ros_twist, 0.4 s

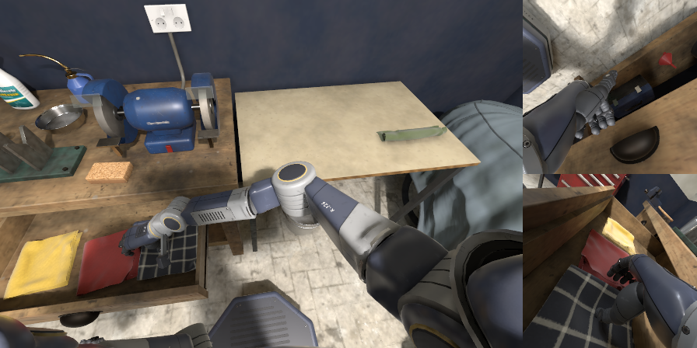R 349 316 746, 1 21 -98, 0 98 21, 62, tips 15 9 124, 21 86 125, 4 86 125, -12 87 122, -28 89 109. L 157 435 714, 100 9 1, -1 0 100, 0, tips 64 -96 80, 20 -33 103, 5 -36 101, -8 -31 95, -22 -29 72. Base. Head -8 53. Camera 105 -9 1401, 59 -8 -80, -14 -99 0

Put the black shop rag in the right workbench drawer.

right_twist: {linear: {x: -0.002, y: -0.022, z: 0.000}, angular: {x: 0.00, y: 0.00, z: 0.00}}
right_gripper: {position: 0.066}
right_thumb: {thumb_x: 0.000, thumb_y: -0.005, thumb_z: 0.000}
right_index: {index_x: 0.000, index_y: 0.000, index_z: 0.000}
right_middle: {middle_x: 0.000, middle_y: 0.000, middle_z: 0.000}
right_ring: {ring_x: 0.000, ring_y: 0.000, ring_z: 0.000}
right_little: {little_x: 0.000, little_y: 0.000, little_z: 0.000}
left_twist: {linear: {x: 0.000, y: 0.000, z: 0.000}, angular: {x: 0.00, y: 0.00, z: 0.00}}
left_gripper: {position: 0.000}
left_thumb: {thumb_x: 0.000, thumb_y: 0.000, thumb_z: 0.000}
left_index: {index_x: 0.000, index_y: 0.000, index_z: 0.000}
left_middle: {middle_x: 0.000, middle_y: 0.000, middle_z: 0.000}
left_ring: {ring_x: 0.000, ring_y: 0.000, ring_z: 0.000}
left_little: {little_x: 0.000, little_y: 0.000, little_z: 0.000}
cmd_vel: {linear: {x: 0.000, y: 0.000}, angular: {z: 0.000}}
head: {pan: 0.00, tilt: 0.00}
